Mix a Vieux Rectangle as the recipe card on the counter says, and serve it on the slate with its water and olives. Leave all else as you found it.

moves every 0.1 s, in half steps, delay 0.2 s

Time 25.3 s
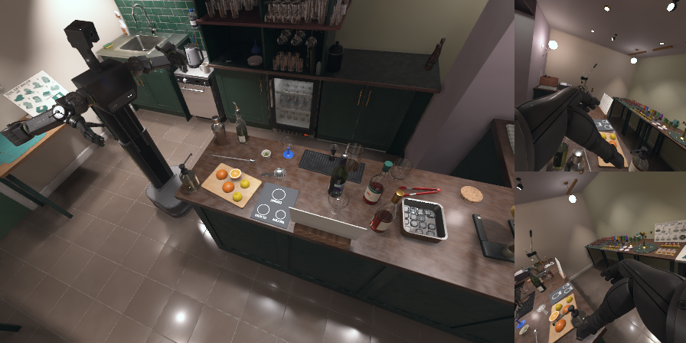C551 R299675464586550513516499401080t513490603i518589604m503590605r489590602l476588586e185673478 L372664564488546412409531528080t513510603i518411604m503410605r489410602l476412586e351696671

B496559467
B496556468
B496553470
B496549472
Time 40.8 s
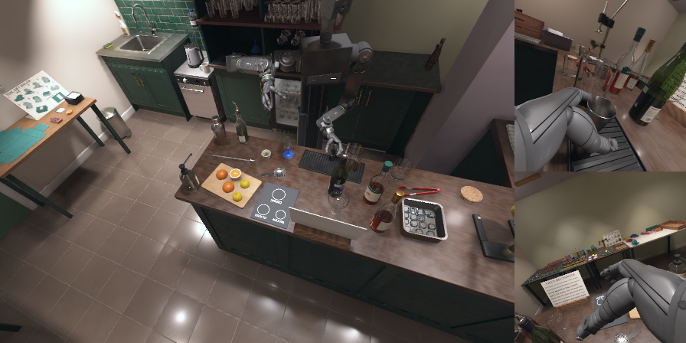C551 R505675488560550437428499431080t513490603i518589604m503590605r489590602l476588586e448673587 L581765482465549420408500540045t513490605i520433606m505433605r492466556l482467550e623755583

Lt500496500i500505500m500505500
Lt500496500i500506500m500505500
Lt500495500i500506500m500505500
Lt500495500i500506500m500505500
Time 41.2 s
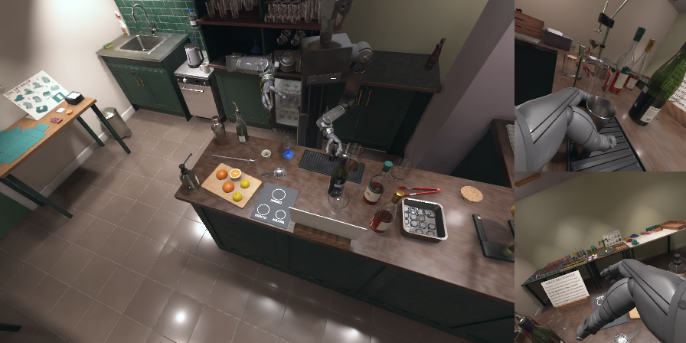C551 R505675488560550437428499431080t513490603i518589604m503590605r489590602l476588586e448673587 L581765482465549420408500540035t513486605i520438606m505439605r492466556l482467550e623755583

Lt500495500i500506500m500505500
Lt500495500i500506500m500505500
Lt500495500i500506500m500505500
Lt500494500i500506500m500505500
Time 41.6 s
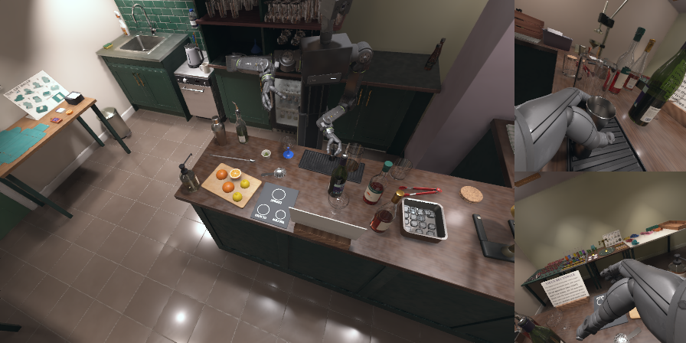C551 R505675488560550437428499431080t513490603i518589604m503590605r489590602l476588586e448673587 L581765482465549420408500540022t513481605i520446606m505445605r492466556l482467550e623755583

Lt500495500i500506500m500505500
Lt500499500i500501500m500505500
Li500501499m500505500
Lt500499499m500505500
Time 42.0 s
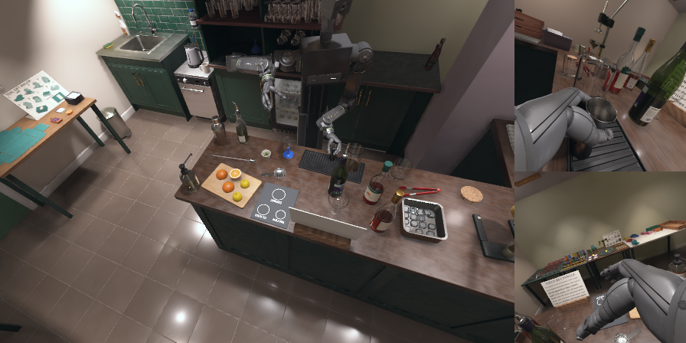C551 R505675488560550437428499431080t513490603i518589604m503590605r489590602l476588586e448673587 L581765482465549420408500540014t513477605i520450607m505451605r492466556l482467550e623755583

Lt500496499i500504499m500501500
Lt500491498i499505499m500501498r500500499
Lt501487497i499507498m500503497r500500497l500500498
Lt501486496i498508497m499504497
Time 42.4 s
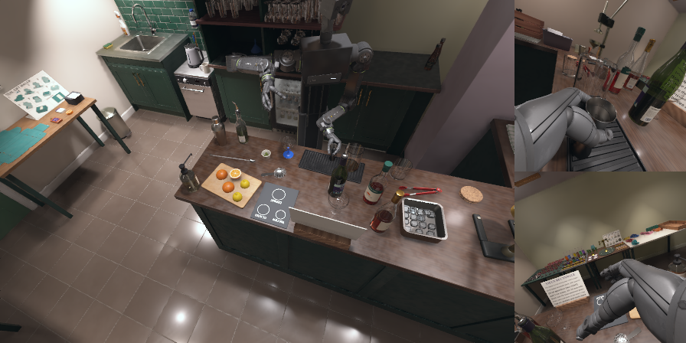C551 R505675488560550437428499431080t513490603i518589604m503590605r489590602l476588586e448673587 L581765482465549420408500540011t513477605i520451606m505455606r492466556l482467550e623755583

Ll501500498
Rt500499500i500501500 Lr500500498l501500498
Rt500494498i500507497m500504498r500502499 Lt502491498m500503499r500500498
Rt499487493i500515492m500511494r500508496l500504497
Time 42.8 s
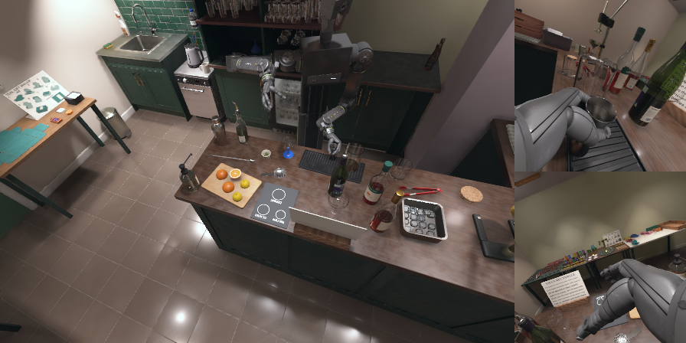C551 R505675488560550437428499431080t513490603i518589604m503590605r489590602l476588586e448673587 L581765482465549420408500540005t512472603i519453605m505456604r492466553l483467548e623755583

Rt500483488i500519487m500517489r500515491l499510492 Lr500500498l500500498
Rt499485488m500516488r500516489l499513489
Rt499491492i500508492m500511491r500510492l498514487
Rt501496496r500508493 Lm500501499r500500498l500499498
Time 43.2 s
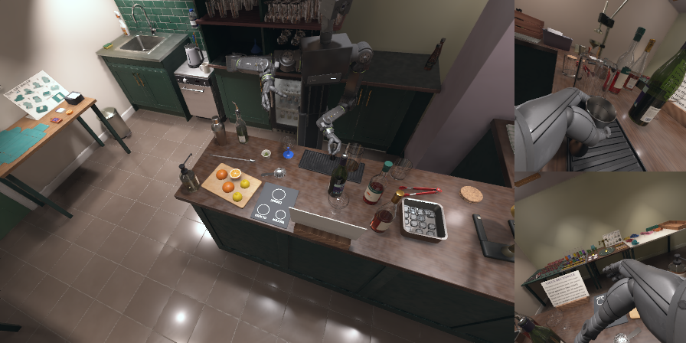C551 R505675488560550437428499431080t512475595i518604596m503603598r489601596l476592583e448673587 L581765482465549420408500540005t512472604i519453605m505457604r492466551l483467546e623755583

Ri500502498
Rt501499499l499503496
R507502497t500504504i500494504m500495504r500495504l501496505 L503492502
R513512489500500497500i500494504r500495504 L502480501r500499499l500499499e500500493
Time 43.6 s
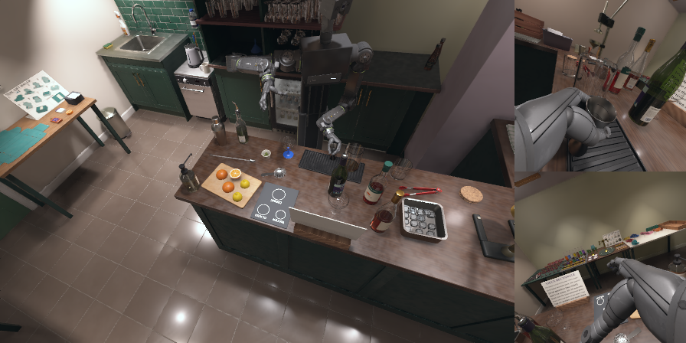C551 R505675488560550437428499431080t513469589i518610590m503611591r489611588l475604571e448673587 L581765482465549420408500540004t512472604i519453605m505457603r492466548l482466544e623755583

R524534473499500494500i500495504m500495504r500495504l502495505 L501466506500502500500e504500495
R538562454497500493500t500503502i500497503m500495504r500495504l501498502 L501452513500506500500e508502499
R550592448494500491500i500497503 L506456526500516500500
R560618452490500490500t500502501 L513470547500532500500m500501500r499499500l500499500
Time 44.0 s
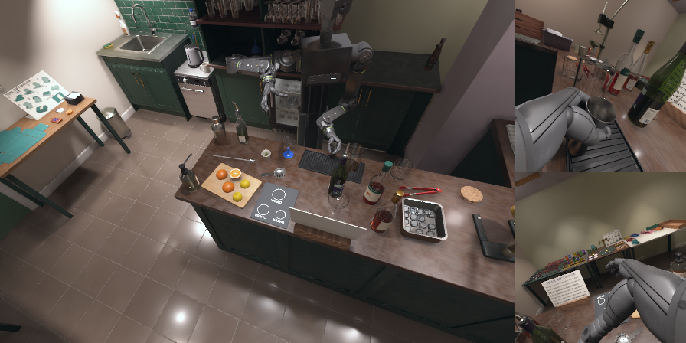C551 R507678485561548437428500431080t513473593i518604594m503605595r489606592l476598578e448677581 L581761483465549420408500540004t512472604i519453605m505457603r492466548l482466543e624755582

R565634465486498492500t500503502 L535486567500546500500
R571642477482498494500i500497501m500499500 L562492585500560500500e673482559
R577642482482500497500t500511506i500492504m500495502 L579490592499564502500e706456553
R584638479484502498500t500501501i500499500m500499500 L582482592499564502500
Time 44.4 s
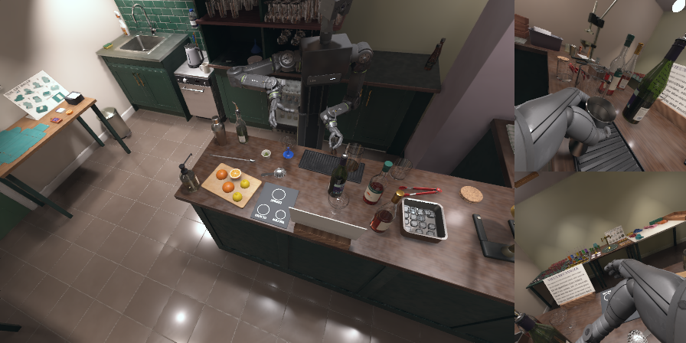C551 R516698476564542435429500430080t513476595i518602597m503602598r489602595l476598578e451692571 L583757490451549428417500556005t512472604i519453605m505457604r491465547l482465543e640755589

R592628468487504498500t500509504i500496502m500497501 L566478580499554502500
R599620456490508497500t500496498i500505498m500503500e596638443 L541478562500540500500
R606606443494510495500m500502500 L519484541500526500500
R611594432497512498500i500504498 L508490523
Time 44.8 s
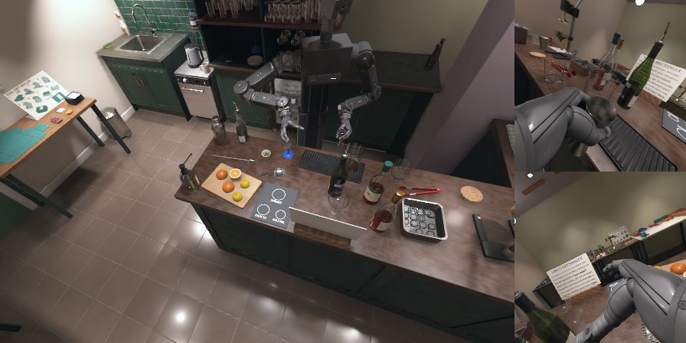C551 R530720471564535431428495431080t513483599i518597599m503599599r489602595l476598578e463715563 L595754505429549449441500581005t512472604i519453605m505457604r491465547l482465543e670744595

R615580423501514498500e640590426
R618568415504516498500e648568422
R613556412507516497500e648544422
R608546413507516497500e644524427
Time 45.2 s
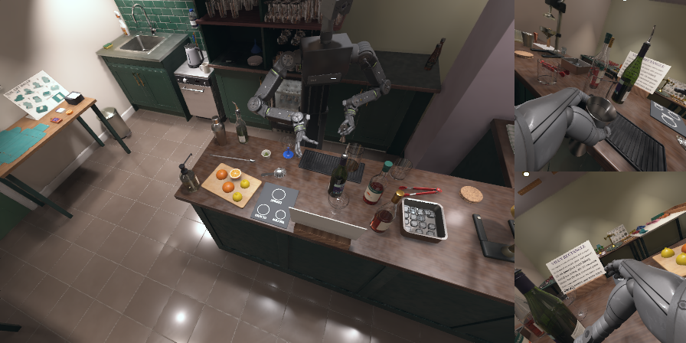C551 R548737459560532426423495436080t513478597i518601597m503602598r489602595l476598578e485732551 L596752509425549455448500585005t512472604i519453605m505457604r491465547l482465543e675741596

R588534423507514497500
R564522443504510498500
R537510463503506500500
R516502482503504500500
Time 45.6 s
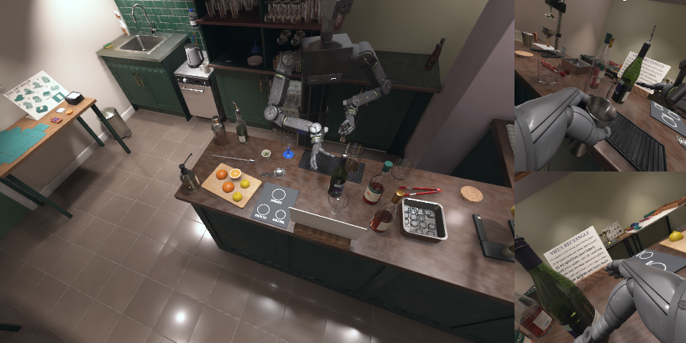C551 R565745445554534423418499442080t513478597i518601597m503602598r489602595l476598578e506735540 L597753509425549455448500585005t512472604i519453605m505457604r491465547l482465543e675741596

hold
hold
hold
hold
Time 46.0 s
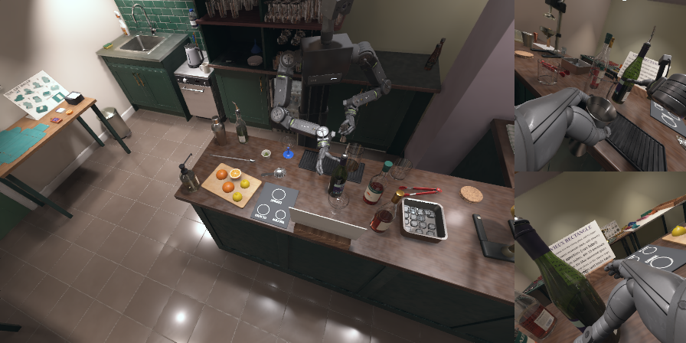C551 R569746441552535422417500444080t513478597i518601597m503602598r489602595l476598578e510735538 L597752509425549455448500585005t512472604i519453605m505457604r491465547l482465543e675741596

hold
hold
R496498502 L496500502
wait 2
L498498503
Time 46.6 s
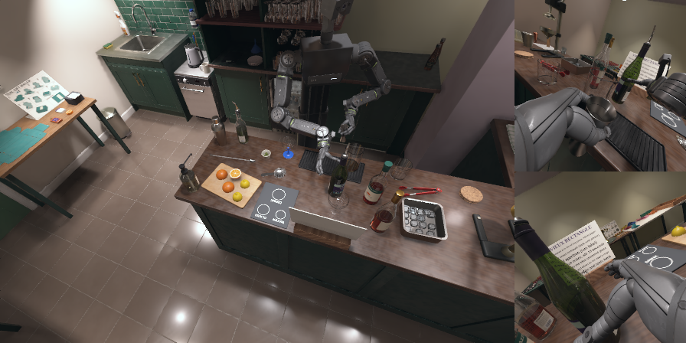C551 R569746441552535422417500444080t513478597i518601597m503602598r489602595l476598578e510735538 L596753509425549455448500585005t512472604i519453605m505457604r491465547l482465543e675741596

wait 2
R506502492
R512508479
R527516460
R536524447 L499500502
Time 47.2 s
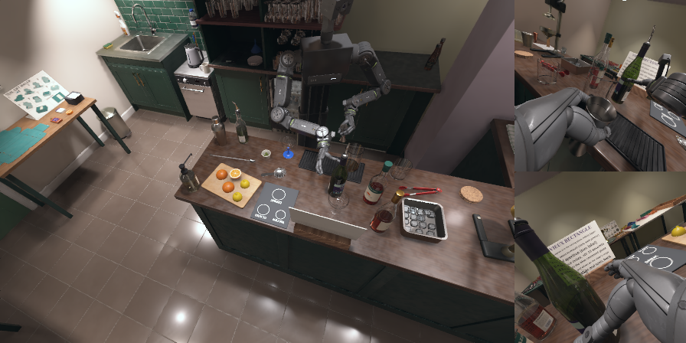C551 R569746440552535422417500444080t513478597i518601597m503602598r489602595l476598578e512734538 L596752509425549455448500585005t512472604i519453605m505457604r491465547l482465543e675741596

R537524445
R534522453t500502501i500497502m500497502r500497502l500497502
R526514464t500505503i500494504m500494504r500495503l500495504
R520510472r500495503l500495504
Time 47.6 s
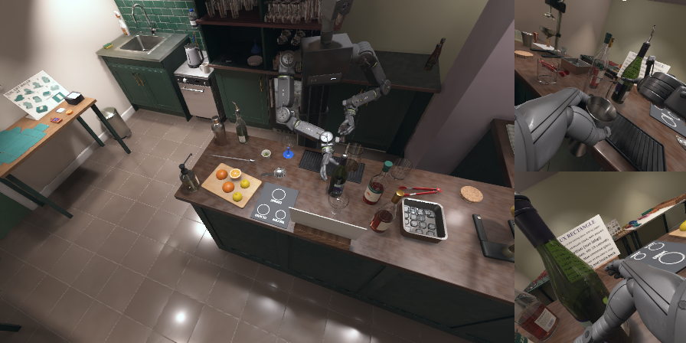C551 R575750431552535422417500444080t513478597i518601597m503601598r489602595l476598578e522732533 L596753509425549455448500585005t512472604i519453605m505457604r491465547l482465543e675742596

R509506484i500494503m500494503r500495503l500494504
Ri500494503m500494503r500496503l500493505
Rt500501501i500495503m500494503r500496503
R499498502t500502501i500496502m500495502r500495503l499496502
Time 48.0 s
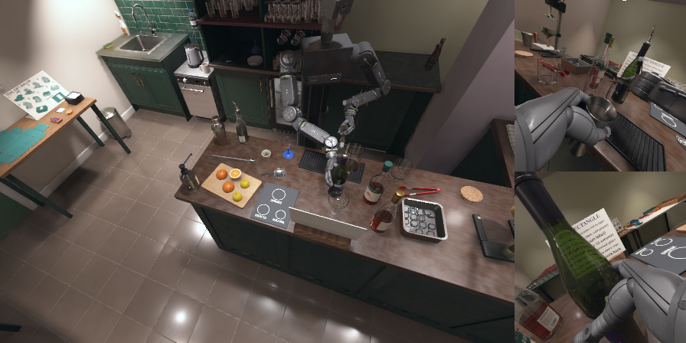C551 R578753427552535422417500444080t513483600i518594601m503595603r490596599l477588585e528729531 L596753509425549455448500585005t512472604i519453605m505457604r491465547l482465543e675742596

Rt500504502i500497502m500495501r500494502
Rt500506503i500500499m500495500r500494501l500501500
Ri500501499m500495500r500495500l500503499
Rt500504502m500495500r500495500
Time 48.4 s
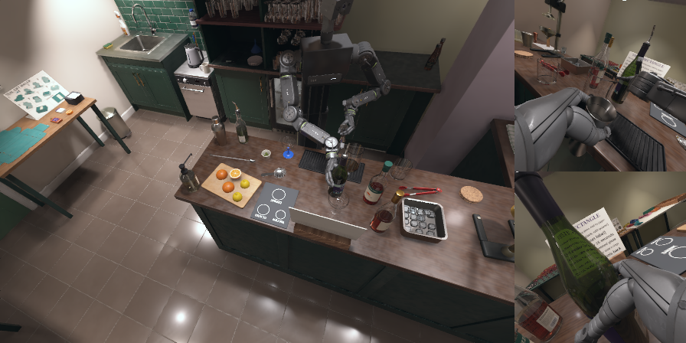C551 R578753426552535422417500444080t513486601i518591603m503588605r490590602l476583588e528729531 L596753509425549455448500585005t512472604i519453605m505457604r491465547l482465543e675741596

Rt500504501i500502499m500495500r500495500l500499500
Rt500504501i500502499m500495500r500494500l500496502
Rt500503501m500499500r500495500l500495502
R498498503498500499500t500507500i500502499r500499500l500495502
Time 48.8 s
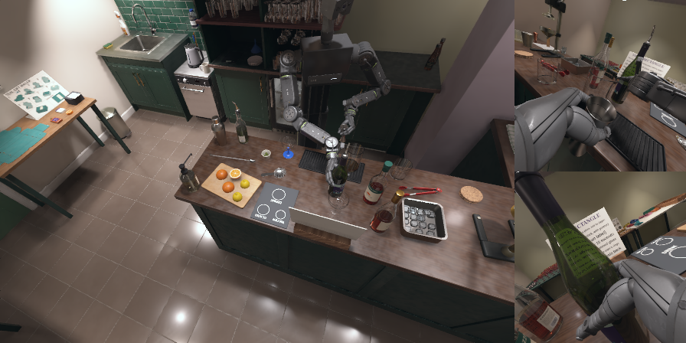C551 R578753426552535422417500444080t513491604i518592602m503583605r490583602l477584588e528729531 L596753509425549455448500585005t512472604i519453605m505457604r491465547l482465543e675741596

Rt500507500m500501500l500499500
Rt500513502i500496501m500496500r500502500l500504498
Rt500521501i500489504m500492500r500497501l499503499
Rt500515501i500490504l499502499
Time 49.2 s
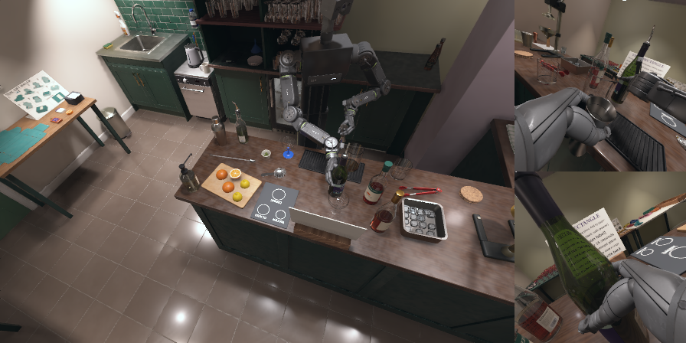C551 R577753426552534422417500444077t513498604i518594601m503582605r490582602l477579590e528729531 L596753509425549455448500585005t512472604i519453605m505457604r491465547l482465543e675741596

Rm500492500l500499500
Rt501514501m500490500l500499500
Rt501516501i500495502r500497500
Rt501518500i500494501l500501500
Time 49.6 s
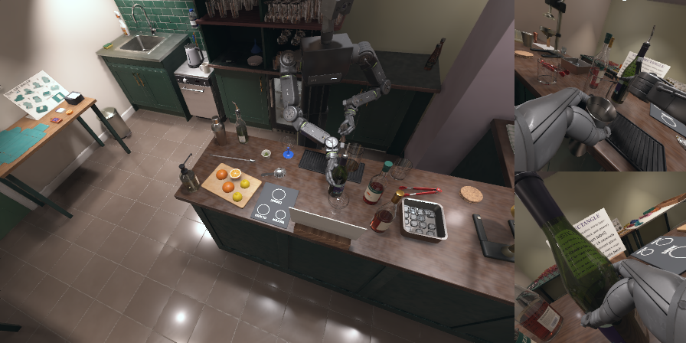C551 R578753426552534422417500444069t512502605i518587604m503581605r490582602l477581589e528729531 L596753509425549455448500585005t512472604i519453605m505457604r491465547l482465543e675742596

Rt501519500
Rt501521500i499493502r500497500
hold
Rt501523499i500494501m500489499r500495501l500499500
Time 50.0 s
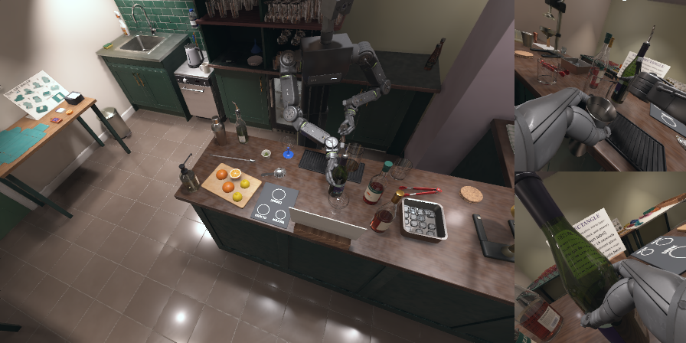C551 R578753426552534422417500444068t513503605i518586604m503581605r490582602l477582589e528729531 L596753509425549455448500585005t512472604i519453605m505457604r491465547l482465543e675742596

Rt501524499i500491502l500499501
Rt501525499
R497492500t501527498m500488499r500496500e497492493 L495496496503502500500
R497480500e493490493 L491490489504506498500
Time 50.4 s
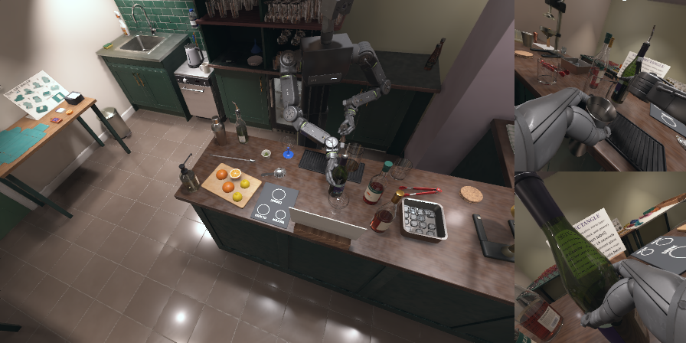C551 R578753426552534422417500444067t513503605i517585604m503581605r489581602l477581589e528729531 L596753509425549455448500585005t512472604i519453605m505457604r491465547l482465543e675742596

R493464503499500502500t501529497i500491502l500501500e484490491 L483478473510514497500
R486446502498498503500t503530497i500490502m501487499r501495500 L473460456516524495500
R465440507492492511500 L466436445525534493500
R437442509485486524500t505532496i501489502m501486499r501493501l500498501 L461410437531544491500
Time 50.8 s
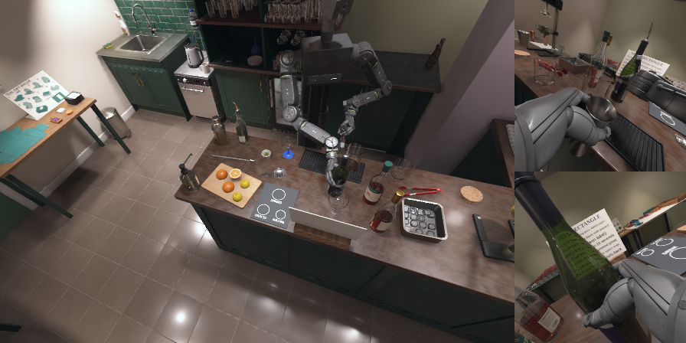C551 R577750426552534422417499445067t510503605i517586604m502581605r489582602l477582589e526728530 L595751506424551460452497588005t512472604i519453605m505457604r491465547l482465543e676741587

R416448513476480537500t504534496i501489502 L460392436535550489500
R405448518472478546500e386486511 L460380436538554488500
R412442523467476553500t504536495i501489502m501485499e389478513 L462382443535554489500e488396333
R427432526464478556500t504538494i501489502e397470512 L468392449531550491500e485388358
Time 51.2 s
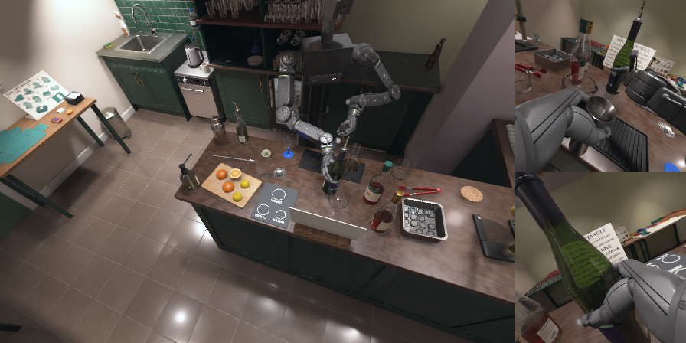C551 R568741427553535423423483439066t512503605i517584604m502581605r489581602l477580590e510728532 L588738496420559489473483595004t512472604i519453605m505457604r491465547l482465543e677731558

R443422530463480557500e411466510 L476412458525540493500e486398391
R459414532462482559500t503540493i501488502m502484499e423462508 L485438469518530496500e485422425
R468410534464484560500t503541492i501487502l500501500e431456507 L491462481511518498500e488450455
R470408535464486560500t502543491r501494500e434452506 L496480492
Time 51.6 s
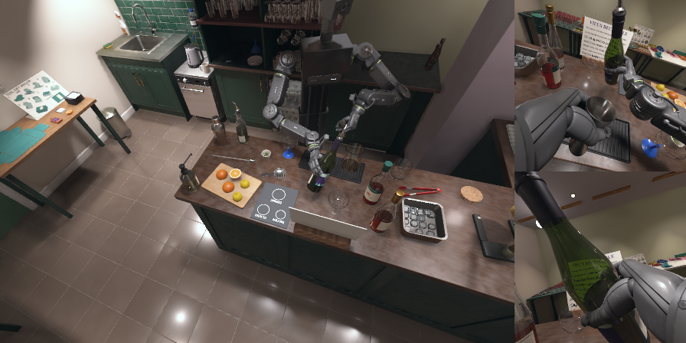C551 R556731431551537422441449437066t513503605i516584604m502580605r489581603l477580590e494723534 L583722488425563521498467594004t512472604i519453605m505457604r491465547l482465543e675714538

R467408535464488560500e435448507
R460412535464490560500t501545490i501486502m501483498r501494500e435446512
R454420529465490559500t500546489r501493500e441448514
R452432522466492557500e445452517
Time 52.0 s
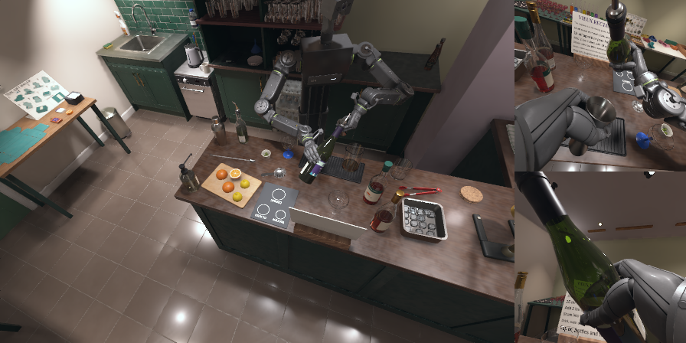C551 R550717436545538419469422446065t515503605i516583604m503580605r489580602l477580590e482715536 L582718486427563527503463593004t512472604i519453605m505457604r491465547l482465543e674711535

R458446514469494549500t499548488i501485502e461464513
R471458506472496542500t499549487i501484502m501482498e477476508
R483470503478498531500t499550486e492488501
R492478501481500523500t499551486i501483502e500492497
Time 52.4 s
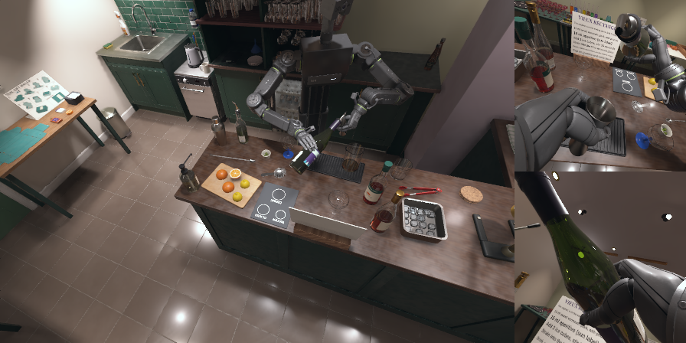C551 R543707439537535414497408461065t515503605i516582604m503580605r489580602l477580590e474708539 L582718486427563527503463593004t512472604i519453605m505457604r491465547l482465543e674711535

R496484502487500515500t499552485m501481498
Rt499553484i501482502
R499492504496500505500t499554483i501481502r500493500
Rt500555482m501480497r500492500
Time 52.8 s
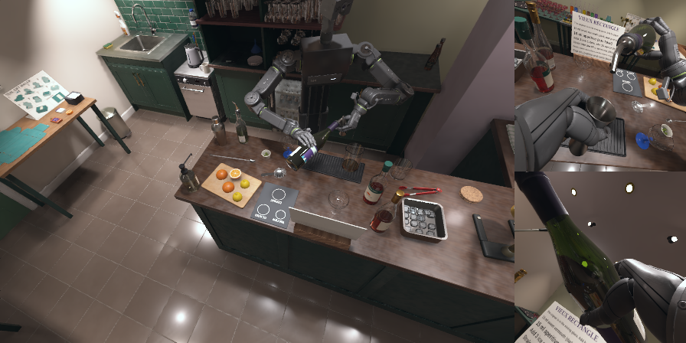C551 R541704438533531411509405470065t515503605i517582605m503579605r490580602l477580590e473707540 L582718486427563527503463593004t512472604i519453605m505457604r491465547l482465543e674711535

Rt500556481i501480502
hold
Rt500558480i501479502m501479497r501493501
Rt501559479
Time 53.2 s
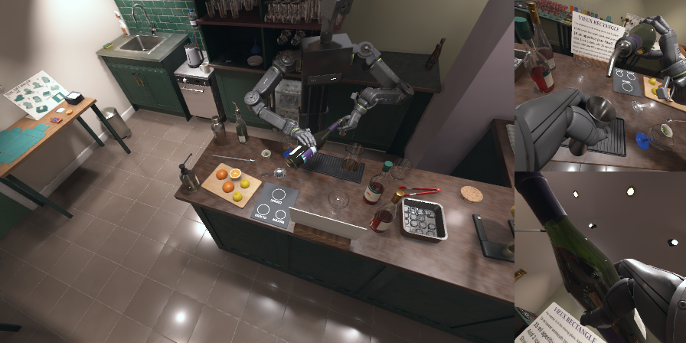C551 R540704438533531411510405471065t514503605i517582605m503579605r489580602l477580590e473707540 L582718486427563527503463593004t512472604i519453605m505457604r491465547l482465543e674711535

Ri501478501r501491500 L504496505
L503496507
hold
L503498507
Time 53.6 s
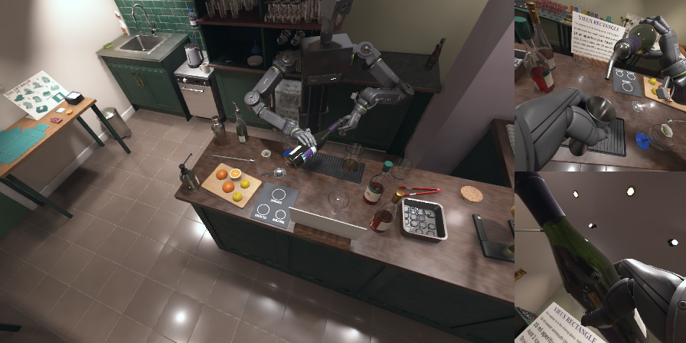C551 R540704438533531411510405471064t513503605i518581605m504579605r490580602l477580590e473707540 L582718486427563527503463593004t512472604i519453605m505457604r491465547l482465543e674711535

hold
hold
hold
R501490506498500503500t502560478i500480501r500492501
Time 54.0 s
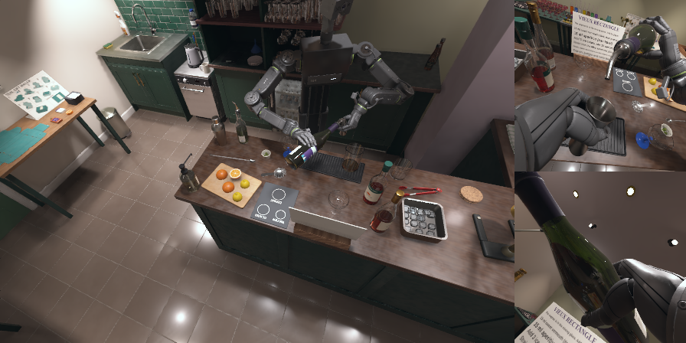C551 R540704438533531411510405471064t513503605i518580605m504579605r490580602l477580590e473707540 L582718486427563527503463593004t512472604i519453605m505457604r491465547l482465543e675711536

R503486507495500506500
R503480507493498510500
R503476510492498511500r500490500
R503474510491498513500
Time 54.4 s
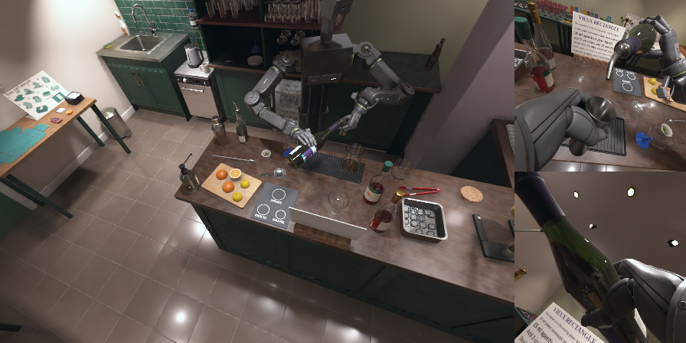C551 R541703438532530410512405472064t512503605i518581605m504580605r490580602l477580590e473706540 L582718486427563527503463593004t512472604i519453605m505457604r491465547l482465543e675711536

R503474510489500512500
R503474510489500512500
R503474510491498513500
R503474510491498513500
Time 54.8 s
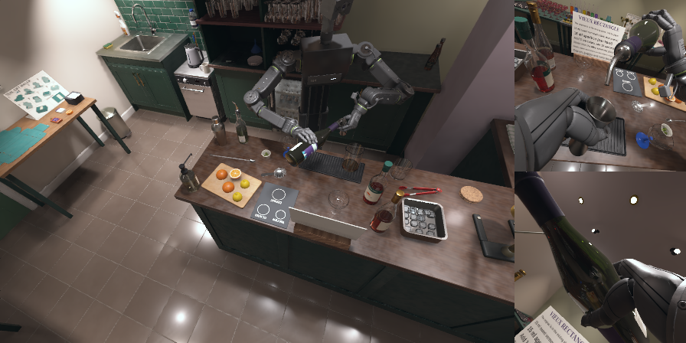C551 R541700439531528409518404477064t512503605i518580605m504579605r490580602l477580590e473705540 L582718486427563527503463593004t512472604i519453605m505457604r491465547l482465543e675711536

R503474510491498513500
R501476508492500511500
R501480508493500510500
hold
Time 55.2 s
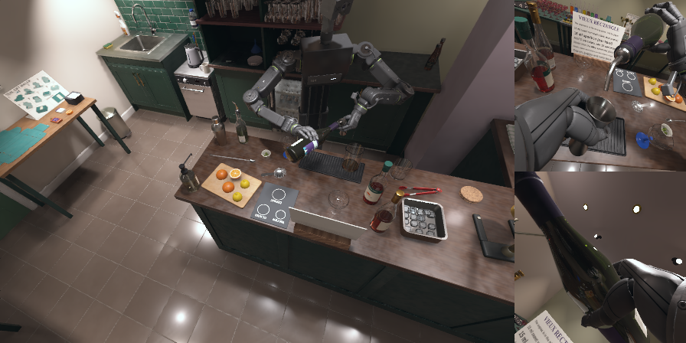C551 R541697439530525408525405482064t512503605i518580605m504580605r490580602l477580590e472704540 L582718486427563527503463593004t512472604i519453605m505457604r491465547l482465543e675711536

Rt504560478i499481501
hold
hold
hold
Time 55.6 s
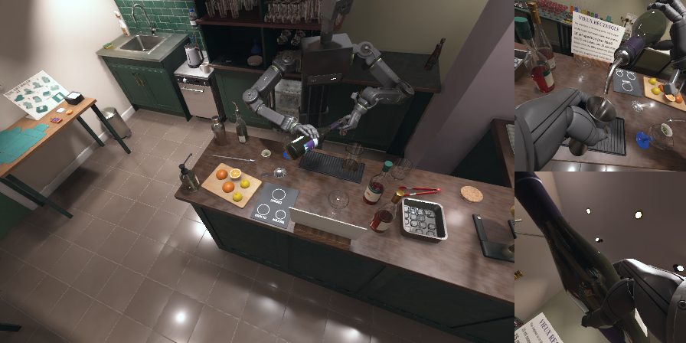C551 R541695439529524407528405484064t512503605i518580605m504580605r490580602l477580590e471703540 L582718486427563527503463593004t512472604i519453605m505457604r491465547l482465543e675711536

hold
hold
Rt504560478l500499500
hold
